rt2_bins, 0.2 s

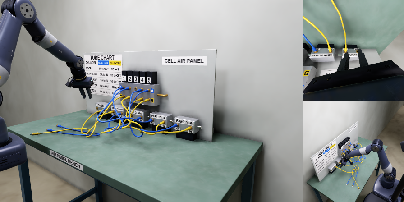R 602 135 168, 42 20 -89, -43 90 0, 29. Base. Camera -160 -943 390, 77 61 -20, 62 -79 -1

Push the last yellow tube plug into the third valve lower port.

0 108 134 127 130 129 175 189 128 128 128
